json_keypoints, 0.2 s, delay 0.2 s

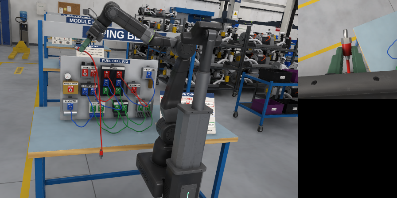R 194 441 586, 16 55 -82, 96 -29 -1, 15. Base. Camera -1059 576 753, 89 -35 -30, -34 -94 11
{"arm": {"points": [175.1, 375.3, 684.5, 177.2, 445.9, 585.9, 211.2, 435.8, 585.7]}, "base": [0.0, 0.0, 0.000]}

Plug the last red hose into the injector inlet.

{"arm": {"points": [227.9, 441.9, 698.9, 257.5, 515.3, 608.2, 274.4, 504.7, 607.3]}}
